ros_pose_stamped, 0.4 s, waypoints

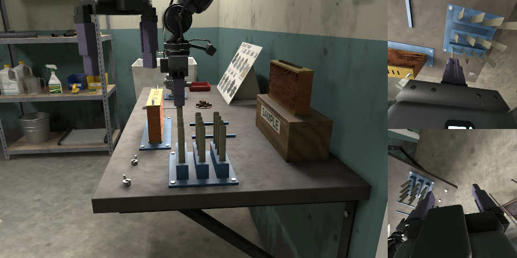R 463 1 315, 0 0 -100, 0 -100 0, 94. L 282 269 175, 0 0 -100, 77 -64 0, 2. Base. Camera 903 -254 374, -69 64 -33, 68 73 -2
right_pose: {position: {x: 0.4631, y: 0.0014, z: 0.3146}, orientation: {x: -1.000, y: 0.000, z: 0.000, w: 0.000}}
right_gripper: {position: 0.0940}
left_pose: {position: {x: 0.2817, y: 0.2692, z: 0.1754}, orientation: {x: 0.905, y: 0.425, z: 0.000, w: 0.002}}
left_gripper: {position: 0.0024}
base: {forward: 0.0000, left: 0.0000, turn_left: 0.000}

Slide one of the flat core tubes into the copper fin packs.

right_pose: {position: {x: 0.4631, y: 0.0015, z: 0.3143}, orientation: {x: -1.000, y: 0.000, z: 0.000, w: 0.000}}
left_pose: {position: {x: 0.1999, y: 0.3089, z: 0.2658}, orientation: {x: 0.905, y: 0.424, z: -0.001, w: 0.000}}
left_gripper: {position: 0.0040}
base: {forward: 0.0000, left: -0.0001, turn_left: 0.000}
